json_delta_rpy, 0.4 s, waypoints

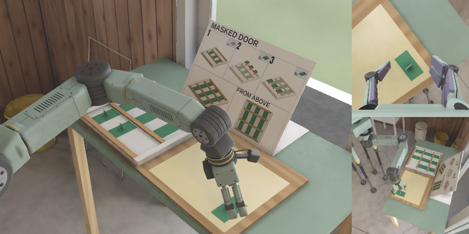R 766 -209 59, 28 -8 -96, -43 -90 -5, 93. Camera 273 -821 854, 39 72 -58, 88 -48 -1

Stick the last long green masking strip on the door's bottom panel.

{"arm": {"position": {"x": 5.5, "y": -15.1, "z": -0.1}, "rotation": {"roll": 2.3, "pitch": 6.0, "yaw": 28.3}}}
